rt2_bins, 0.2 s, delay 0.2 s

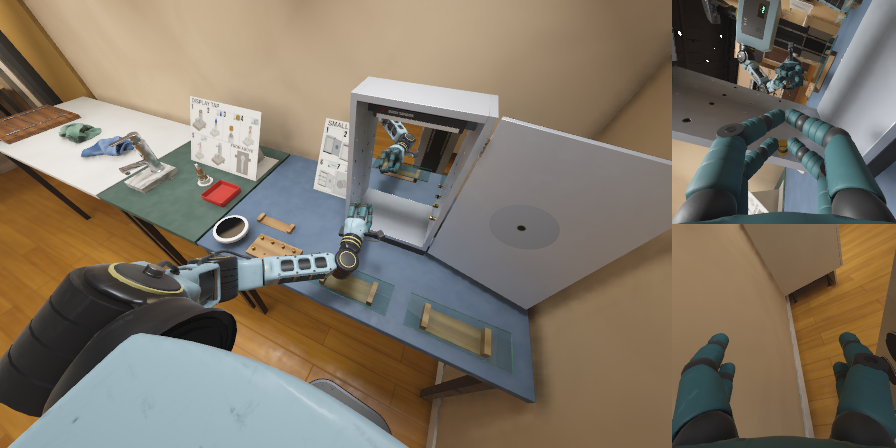R -76 -239 616, -89 -22 -40, -1 89 -46, 112, tips 19 -66 131, 19 66 131, -19 66 131, -19 -66 131. L 613 218 959, 98 19 2, 8 -28 -96, 0, tips 19 7 130, 19 -6 130, -19 -13 132, -19 11 132. Base. Camera 119 39 1478, 56 33 -76, 50 -87 0

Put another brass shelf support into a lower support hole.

0 128 128 128 128 128 128 0 128 128 128 128 128 128 128 128 128 128 128 128 148 131 129 142 132 132 255 128 128 128 128 128 128 128 128 128 128 128 128 128 128 128
